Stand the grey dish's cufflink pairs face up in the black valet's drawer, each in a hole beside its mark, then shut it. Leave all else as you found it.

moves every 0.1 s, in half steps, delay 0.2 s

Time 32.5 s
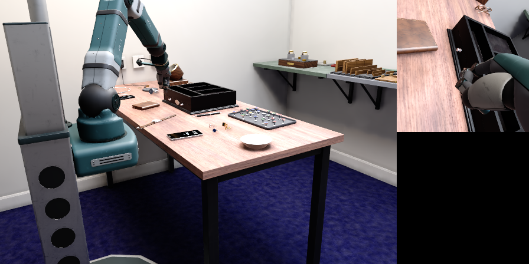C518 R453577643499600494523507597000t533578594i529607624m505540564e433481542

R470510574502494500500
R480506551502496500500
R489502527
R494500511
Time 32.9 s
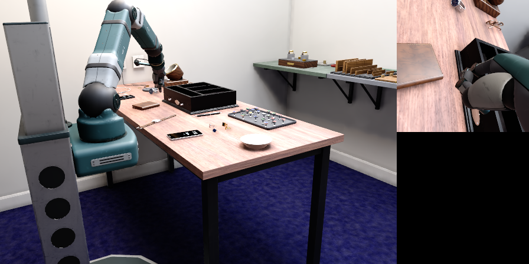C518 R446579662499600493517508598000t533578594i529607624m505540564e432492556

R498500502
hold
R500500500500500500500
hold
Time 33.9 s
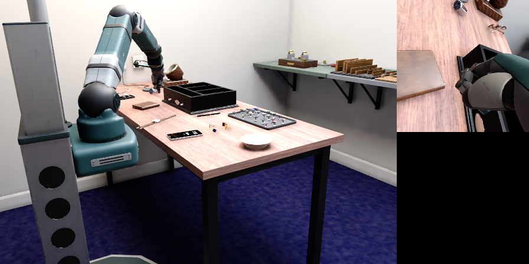C518 R444583667499600493516507598000t533578594i529607624m505540564e431495560

R499552513
R496540503
R488524492500498500500
R476512484500496500500
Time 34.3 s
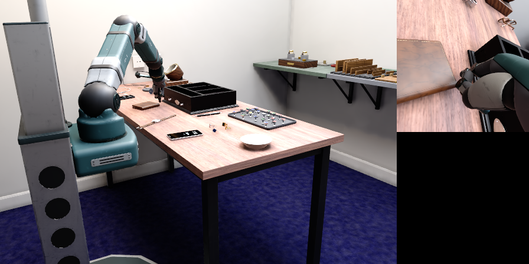C518 R444595671499600493515507599000t533578594i529607624m505540564e432503566

R470504482502496500500
R465500479500494500500i500503498
R465500479500494500500i500503498
R465500479500494500500i501504497
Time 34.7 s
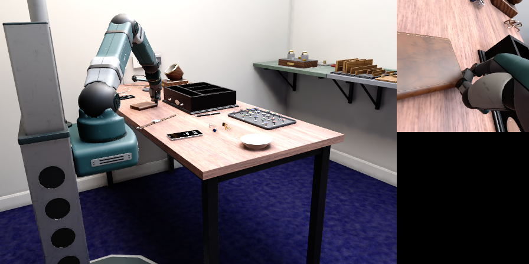C518 R439598668499600493513507599000t533578594i528607624m505540564e430502565

R463500479500494500500i501504496
R465496481500494500500i501505496
R477482488i501504496
R491464494i501503497
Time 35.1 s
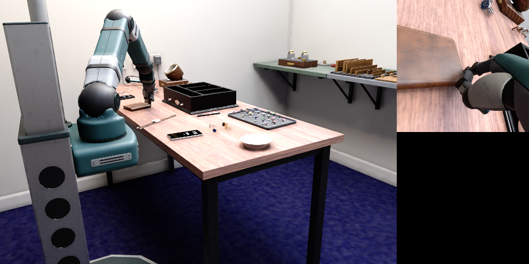C518 R432598664500600494508506599000t533578594i528609623m505540564e427498563

R498440498i501500500
R500426500i500498502
R500432500i499497502
R500450500i499499501
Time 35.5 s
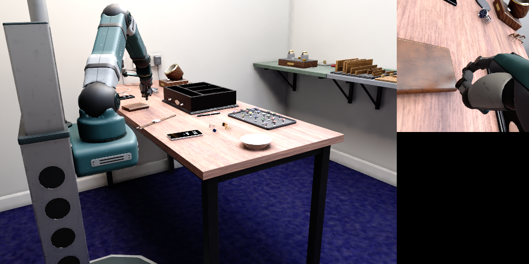C518 R430588662500600494507506600000t533578594i529612620m505540564e426494559

R500474500
hold
hold
hold
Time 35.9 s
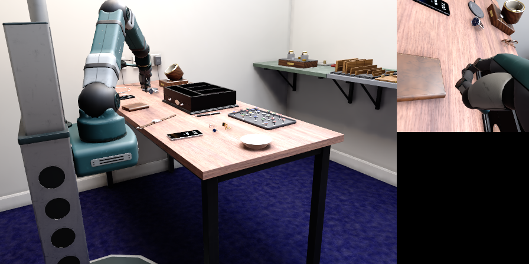C518 R430579662500600493507507600000t533578594i529610621m505540564e426491556

Rt500498502
Rt499485515i496499501m500501502
Rt494456530i492497502m501501505
Rt487433529i489496503m501502507
Rt486433515i491494502m501501506
Rt488455502i494497501m500502505
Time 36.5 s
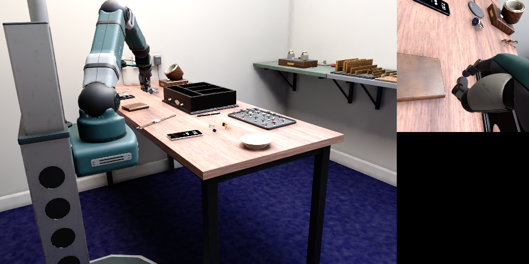C518 R430579662500600493507507600000t532563610i525610622m506541566e426491556

R500498500t493473496m500502504
Rt496486497i499501500
Rt498491498
hold
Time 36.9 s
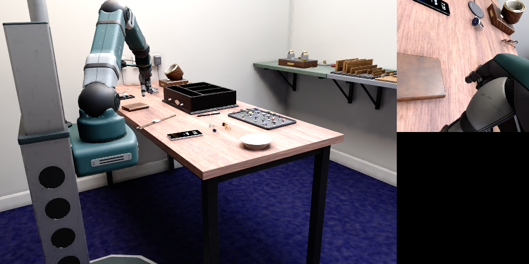C518 R430579662500600493507507600063t517497625i515605624m506543573e426491556

R504500497t500509501i500493502
R514496491503494495500t500515500i500488502
R527492484506490491500t500514498i500488501
R538490476507486486500t500511493i500488495
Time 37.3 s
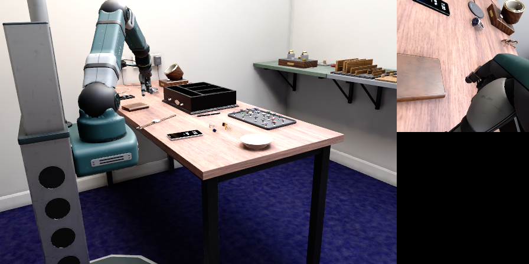C518 R430579662500600493507507600069t515490624i515604624m506544574e426490556

R547486472508484482500t500511487i500489490
R551486469510482480500t501511485i501487483
R551488469510484480500t501512489i501489487
R551490469508484478500t501512494i501490492
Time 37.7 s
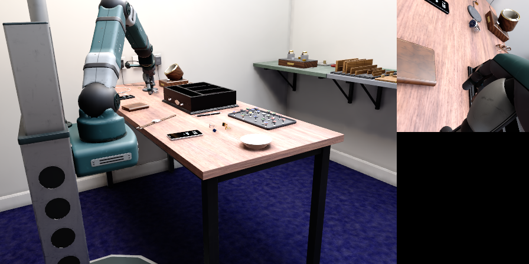C518 R438577658510599499498501600041t515509618i515586621m506544574e428486550

R553490469508484478500i501491498
R553494469507486476500t501509500i501491500
R553498469507486476500t500502499i501496499m500500499
R553500471507486476500t500499500i501495500m499500500
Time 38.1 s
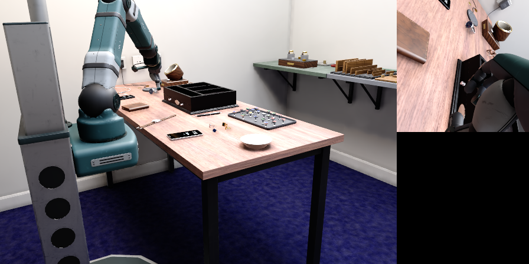C518 R449575652526596508486495599020t517523607i517572608m506544574e430481543

R551502471505488476500t500500499i500498499m499500500
R551502469505488476500t500506498i501490497m500500498
R545504472505490476500t501504500i500498500m501500500
R535502481505492483500t500502500i500498500
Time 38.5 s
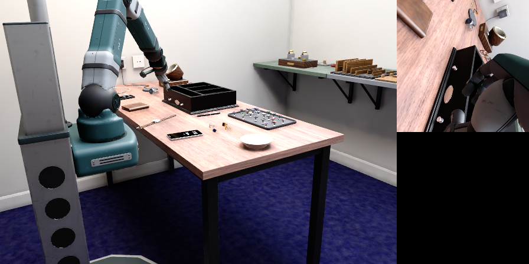C518 R460574646541590516475494597014t517526606i518566607m506543574e432478539

R524500487501496487500t501508498i501493498m500500499
R515500493t500500501i500501501m500500501
R507500496500500498500t500499501
hold
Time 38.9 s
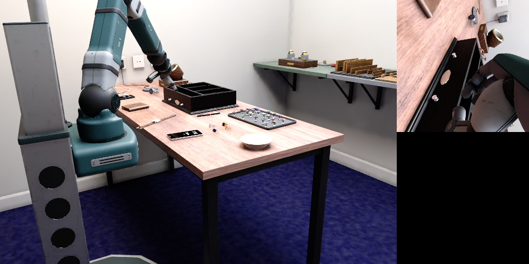C518 R468575641552583522468495595006t517531605i518561606m506543573e433477536

hold
hold
R501522516498492492500
R503546534495484485500
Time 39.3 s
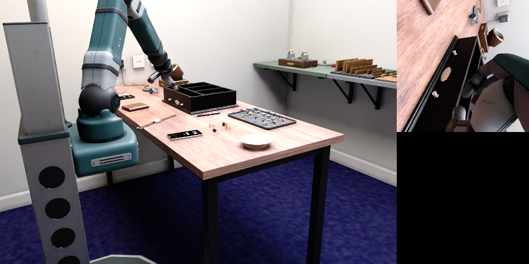C518 R469575641552582522468495595008t517531606i518563608m506543574e433477536

R505566552494480479500
R508572558493478477500
R514568548496484480500
R522556536498492488500
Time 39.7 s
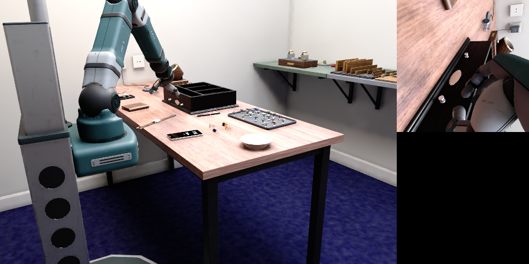C518 R470585649559577525457503590008t517531606i518563608m506543574e435483544

R521536522
R515522511
R507510505
hold
